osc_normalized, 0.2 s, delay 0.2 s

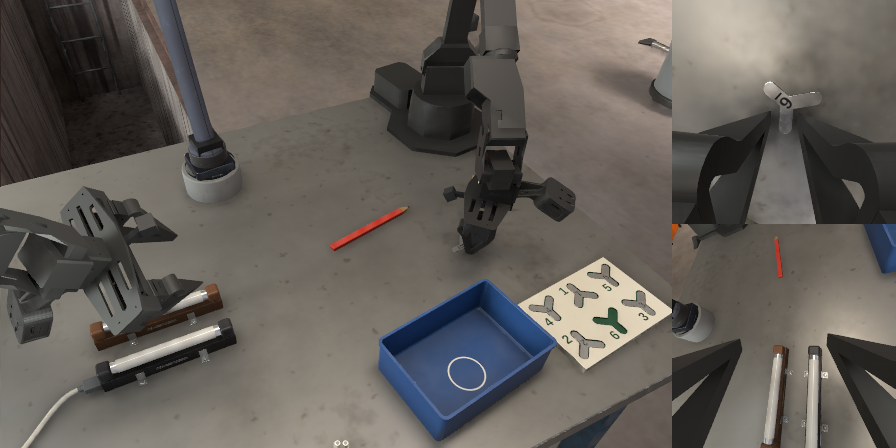R 313 -142 168, -24 68 -70, 96 4 -29, 66. L 364 287 12, 1 -2 -100, -58 81 -2, 20. Camera 740 -198 598, -62 38 -69, 52 85 0

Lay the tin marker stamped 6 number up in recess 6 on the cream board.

[0.000, 0.000, 0.000, 0.000, 0.000, 0.000, -1.00, 0.000, 0.009, 0.000, -0.002, -0.008, 0.000, 0.85]
